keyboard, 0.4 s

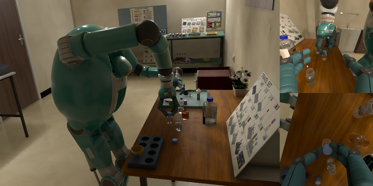R 105 528 1133, 3 100 1, 97 -4 25, 13, tips 0 -15 145, 12 15 146, -12 15 146. L 138 459 1270, -27 16 -95, -96 0 28, 84, tips 0 51 145, 12 -50 147, -12 -50 147. Base. Camera 587, -3 34 94, 100 8 0

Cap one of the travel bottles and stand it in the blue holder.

R> d1 w2 e47 x13
